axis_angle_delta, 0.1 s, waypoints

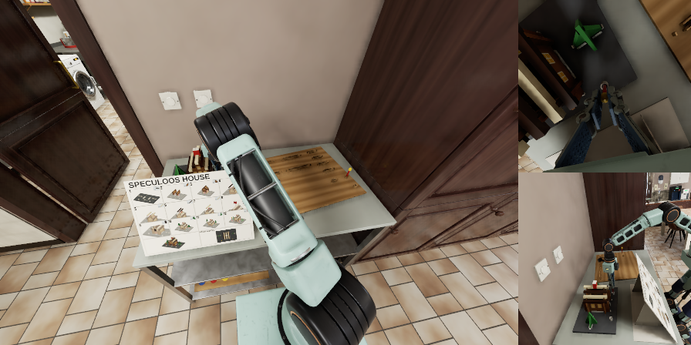R 626 213 97, 0 0 -100, -27 -96 0, 12. Base. Camera 1 122 694, 71 -11 -70, -16 -99 0

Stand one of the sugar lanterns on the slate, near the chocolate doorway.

position: 0.0 0.0 -1.1; rotation: 0.68 0.71 0.18 0.5; gripper: 0.8
base: 0.0 0.1 0.0
